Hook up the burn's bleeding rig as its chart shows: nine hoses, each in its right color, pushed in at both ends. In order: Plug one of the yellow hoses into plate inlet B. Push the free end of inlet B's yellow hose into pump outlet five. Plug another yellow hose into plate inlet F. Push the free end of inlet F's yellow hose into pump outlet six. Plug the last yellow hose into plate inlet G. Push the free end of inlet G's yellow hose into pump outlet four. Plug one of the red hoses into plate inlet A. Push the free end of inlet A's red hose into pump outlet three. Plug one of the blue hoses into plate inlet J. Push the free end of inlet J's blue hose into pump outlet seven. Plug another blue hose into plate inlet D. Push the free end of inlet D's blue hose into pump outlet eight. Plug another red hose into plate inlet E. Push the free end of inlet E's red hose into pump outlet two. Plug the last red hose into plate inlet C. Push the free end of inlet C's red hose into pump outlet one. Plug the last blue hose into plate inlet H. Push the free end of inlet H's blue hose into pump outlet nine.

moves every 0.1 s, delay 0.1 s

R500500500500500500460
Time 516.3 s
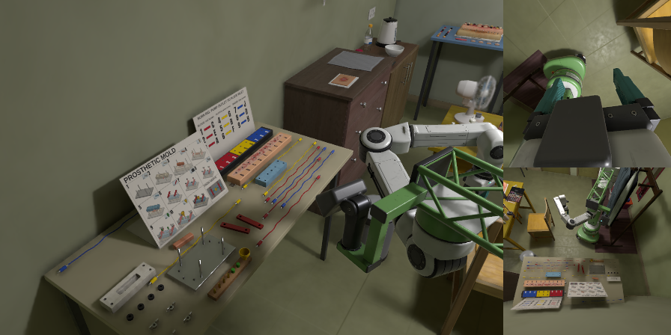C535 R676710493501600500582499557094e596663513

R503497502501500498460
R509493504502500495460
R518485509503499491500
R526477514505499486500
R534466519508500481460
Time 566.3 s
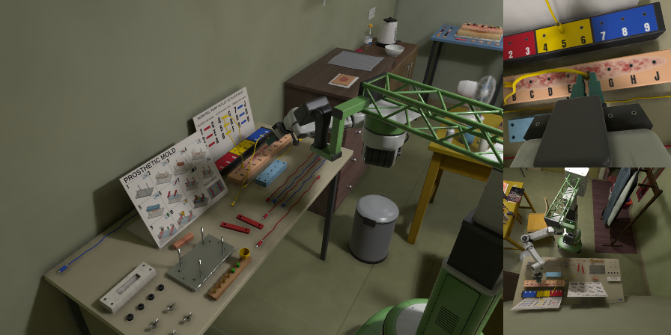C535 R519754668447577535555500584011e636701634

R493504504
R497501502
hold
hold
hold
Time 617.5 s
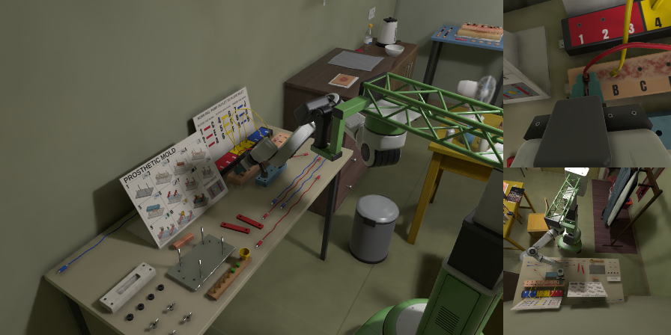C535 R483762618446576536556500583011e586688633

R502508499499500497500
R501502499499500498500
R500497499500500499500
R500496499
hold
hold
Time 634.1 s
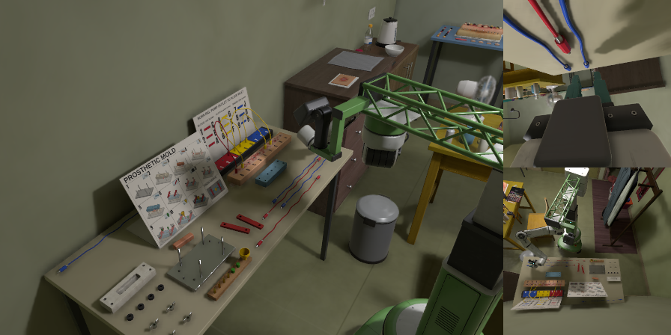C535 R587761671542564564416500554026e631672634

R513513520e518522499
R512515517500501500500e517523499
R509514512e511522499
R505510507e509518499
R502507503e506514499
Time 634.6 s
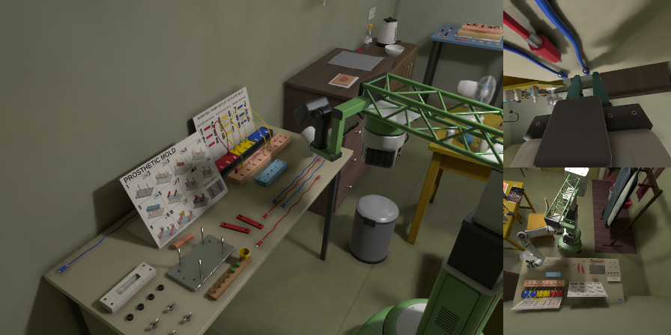C535 R592767679543564564417500556022e637681634

R501504501e504508500
hold
hold
R499500499500500500478
hold
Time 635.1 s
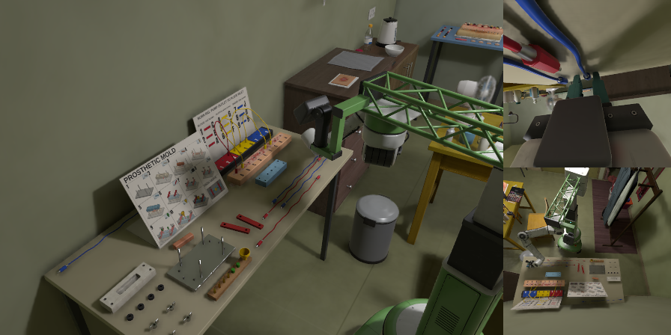C535 R593770680543564564417500556022e639685634

R500499500
hold
hold
hold
hold
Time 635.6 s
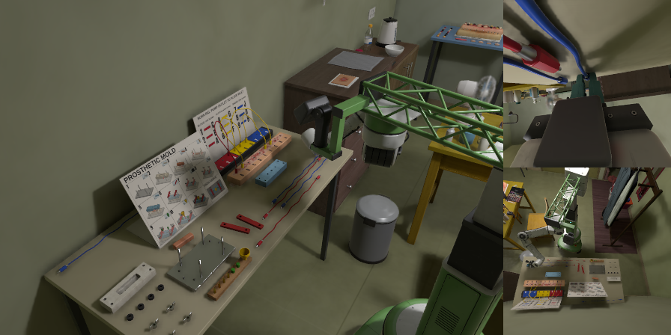C535 R593770680543564564417500556011e639685634

hold
R499496500499501501500
R497491501498502502500
R493486502496504505500
R489483504494507508500
R483479508490511512500
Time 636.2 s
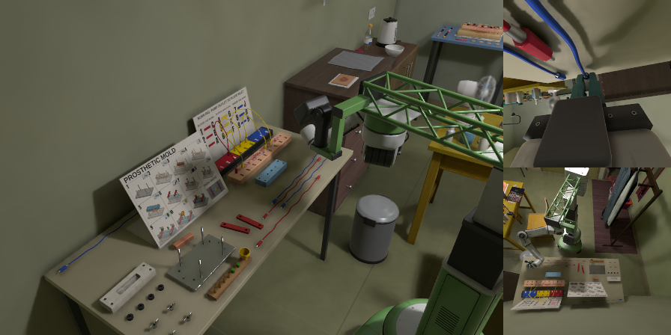C535 R591767681542568560419499558011e640683634

R478476510486514515500
R474475511484516519500
R471476513483518522500
R471479514482519523500e488499503
R471482513483518523500
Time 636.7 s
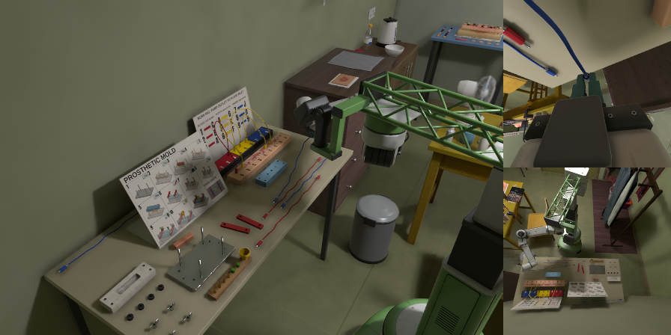C535 R579754686530591530439494579010e638680634

R472485513486518525500
R474490512489518526500
R475495512492519527500
R475499512494519528500
R475502512495519528500e513524496
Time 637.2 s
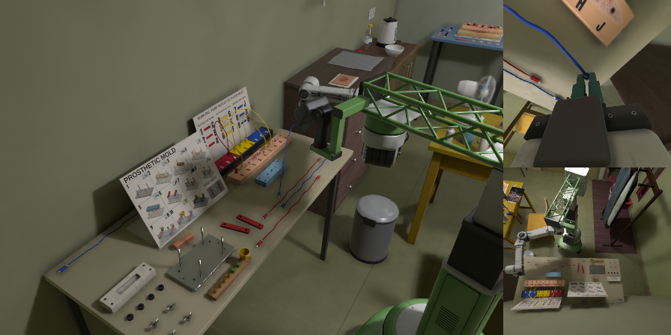C535 R564747693488599502473495596010e635686635

R476503511496518527500
R475505509497516525500
R475508509498514522500
R474509507498511516500
R474510506499508511500
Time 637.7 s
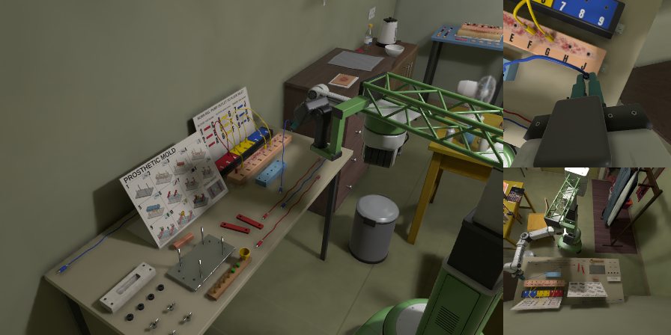C535 R550750699445583506507498600011e640702632

R477510504500505506500
R482509503500502503500
R487506502
R491504501
R496501500
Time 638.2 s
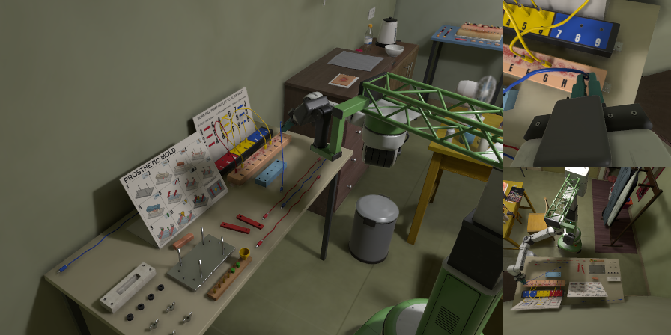C535 R539754702436577509515500599010e634709632

hold
hold
hold
R499502500
R498505499e499498501
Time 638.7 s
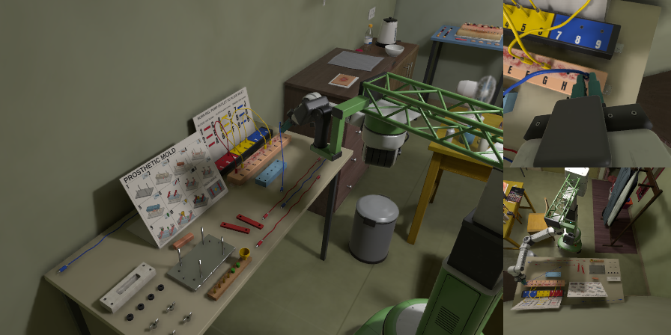C535 R538755702436577510515500599010e633709632

R498507499e499500500
R500507500
R500507500
R500505500
hold
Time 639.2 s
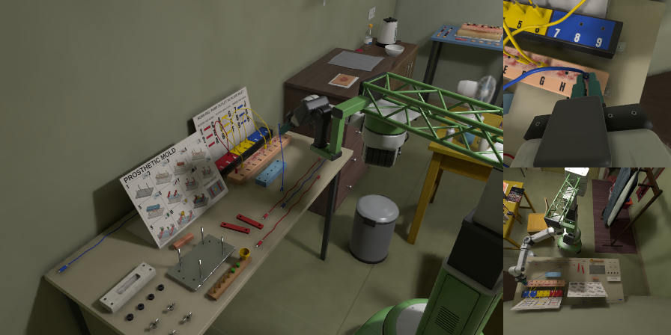C535 R537758702436577510515500599010e633710632

R500503499
hold
hold
R500509499499500498500
R501515498498500497500
R501519497498500496500
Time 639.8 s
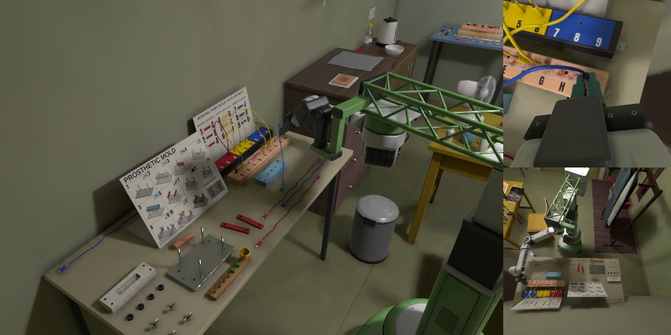C535 R537759702436576510515500599010e632710632

R501522496498500496500
R501524496
R501526496497499495500
R501525496
R501523496
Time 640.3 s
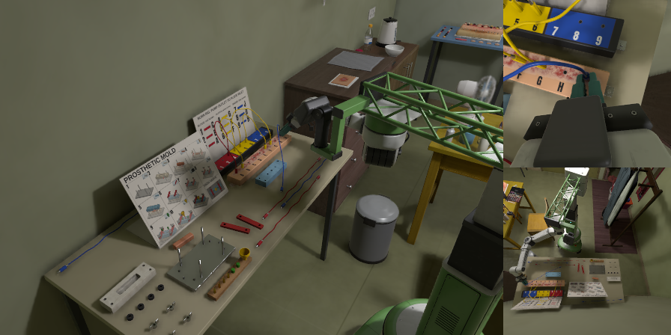C535 R537760702436576510515500599011e632712632

R500514497498500496500
R500508498499500498500
R500502499500500499500
R500497500500500500500e501496501
R499496500e501494501
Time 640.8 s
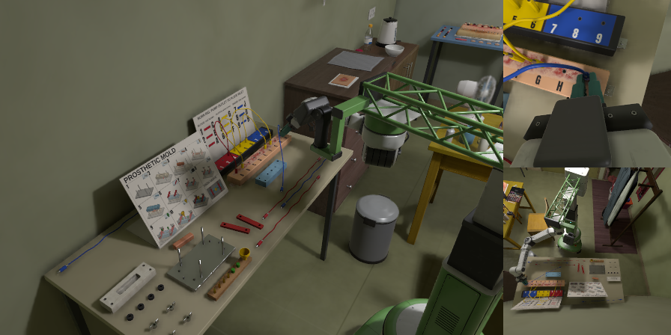C535 R537761702437577509515500599011e632712632

hold
hold
R500497500501500501515
hold
R503495499
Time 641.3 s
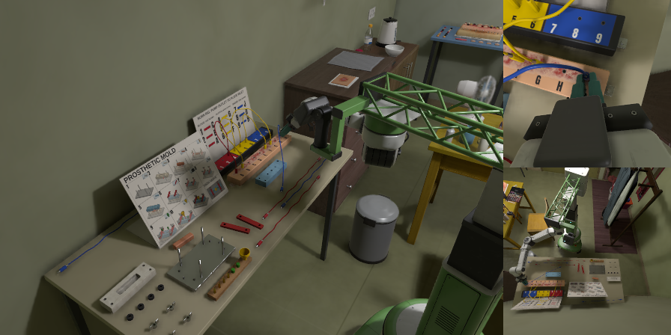C535 R537761702437577509515500599011e632711632

R507493498500500500500
R514490495499501499500
R516489492498503498500
R517485484497507496500
R515484476496511494500
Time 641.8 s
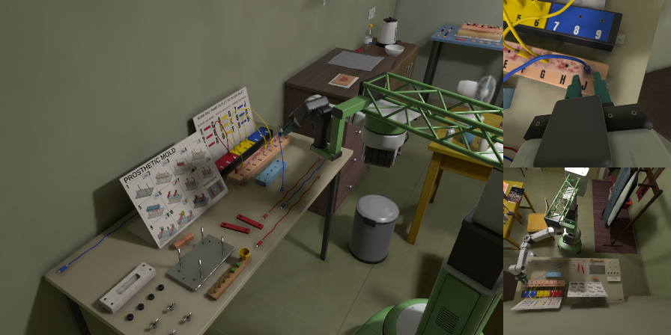C535 R542757700438578510517501598026e638709631

R511484468493516491500e522479497
R505484461491520489500
R499485455490523487500
R496486452489526485500
R494487451489527485500e480472510
